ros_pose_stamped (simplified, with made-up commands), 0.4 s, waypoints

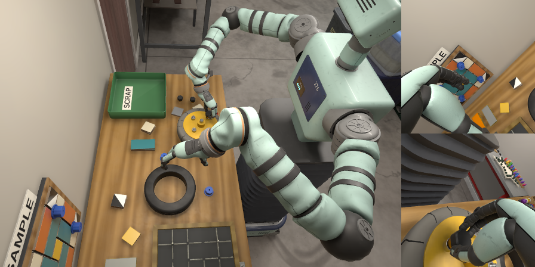R 359 -121 1010, 0 0 -100, -52 85 0, 21, tips 14 23 104, 20 57 105, 5 57 105. L 487 278 1310, 0 0 -100, -100 0 0, 81, tips 13 10 103, 20 -89 104, 5 -89 105. Base. Camera 523 581 1898, -11 -55 -83, -99 7 9
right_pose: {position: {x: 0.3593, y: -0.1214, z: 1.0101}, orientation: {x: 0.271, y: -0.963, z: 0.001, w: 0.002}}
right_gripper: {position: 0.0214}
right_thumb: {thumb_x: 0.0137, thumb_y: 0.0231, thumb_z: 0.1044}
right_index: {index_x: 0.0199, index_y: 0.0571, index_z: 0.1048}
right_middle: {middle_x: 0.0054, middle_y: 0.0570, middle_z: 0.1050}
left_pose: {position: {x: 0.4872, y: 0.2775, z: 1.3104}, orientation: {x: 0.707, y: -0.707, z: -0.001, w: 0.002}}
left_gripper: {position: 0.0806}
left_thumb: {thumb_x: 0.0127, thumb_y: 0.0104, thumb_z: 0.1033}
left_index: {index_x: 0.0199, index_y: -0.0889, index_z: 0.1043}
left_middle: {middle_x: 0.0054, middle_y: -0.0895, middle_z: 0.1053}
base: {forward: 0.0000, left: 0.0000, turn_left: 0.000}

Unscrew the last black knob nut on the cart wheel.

right_pose: {position: {x: 0.3593, y: -0.1189, z: 1.0108}, orientation: {x: 0.664, y: -0.748, z: -0.001, w: 0.001}}
right_gripper: {position: 0.0072}
right_thumb: {thumb_x: 0.0121, thumb_y: 0.0351, thumb_z: 0.1013}
right_index: {index_x: 0.0189, index_y: 0.0508, index_z: 0.1032}
right_middle: {middle_x: 0.0052, middle_y: 0.0511, middle_z: 0.1032}
left_pose: {position: {x: 0.4873, y: 0.2774, z: 1.3104}, orientation: {x: 0.707, y: -0.707, z: 0.000, w: 0.001}}
base: {forward: -0.0003, left: -0.0003, turn_left: 0.000}
